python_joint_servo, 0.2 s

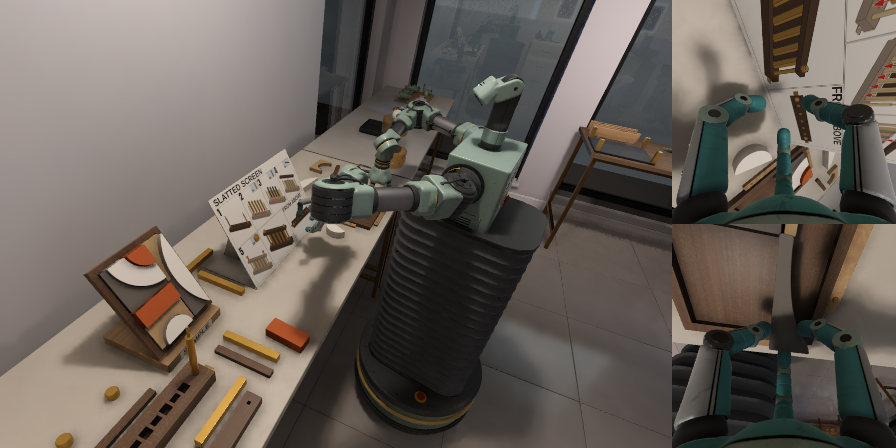R joints 92 26 -103 122 -123 94 -12, 387 -77 57, 0 0 -100, -18 -98 0, 34, tips 0 -25 147, 22 12 147, -21 12 147. L joints 106 61 -120 140 73 -91 -40, 460 298 114, 57 11 -82, 73 39 56, 47, tips 0 31 146, 27 -16 146, -27 -16 146. Torso joints 323. Base. Camera -120 1146 827, 40 -72 -57, -83 -54 11
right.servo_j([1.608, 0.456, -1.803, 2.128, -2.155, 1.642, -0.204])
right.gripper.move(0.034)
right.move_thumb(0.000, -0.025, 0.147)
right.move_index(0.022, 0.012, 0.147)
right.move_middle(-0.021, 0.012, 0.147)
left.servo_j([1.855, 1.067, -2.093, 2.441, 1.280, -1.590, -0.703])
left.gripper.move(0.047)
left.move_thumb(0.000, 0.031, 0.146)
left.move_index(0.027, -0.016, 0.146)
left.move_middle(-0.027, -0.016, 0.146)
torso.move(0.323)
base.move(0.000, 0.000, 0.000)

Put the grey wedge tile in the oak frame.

right.gripper.move(0.019)
right.move_thumb(0.000, -0.019, 0.145)
right.move_index(0.013, 0.008, 0.144)
right.move_middle(-0.014, 0.009, 0.145)
left.move_middle(-0.026, -0.016, 0.146)
